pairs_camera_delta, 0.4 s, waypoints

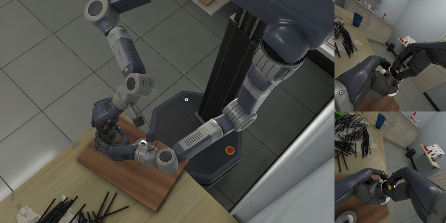R -203 52 1311, -8 46 89, -96 21 -20, 7, tips 15 36 124, 24 58 125, 6 59 126, -10 43 56, -22 42 51. L -203 70 1333, -51 -61 61, 86 -42 30, 50, tips 16 -14 125, 24 -80 126, 6 -80 125, -10 -42 56, -22 -42 51. Base. Camera 1363, 9 -45 -89

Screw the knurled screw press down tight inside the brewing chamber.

R: position x=+1 y=+0 z=+0 rotation rx=-2.6 ry=+14.2 rz=+28.1 grip=-7 thumb thumb_x=+2 thumb_y=+14 thumb_z=-4 index index_x=-2 index_y=-6 index_z=-2 middle middle_x=+0 middle_y=-9 middle_z=-4 ring ring_x=+0 ring_y=+1 ring_z=+0 little little_x=+1 little_y=-1 little_z=+0 | L: position x=+0 y=+0 z=+0 rotation rx=-0.6 ry=+0.2 rz=-0.3 grip=-15 thumb thumb_x=+1 thumb_y=-20 thumb_z=-3 index index_x=-1 index_y=+11 index_z=-1 middle middle_x=+0 middle_y=+10 middle_z=-2 ring ring_x=+0 ring_y=+0 ring_z=+0 little little_x=+0 little_y=+0 little_z=+0 | base forward=-1 left=+0 turn_left=+0.0
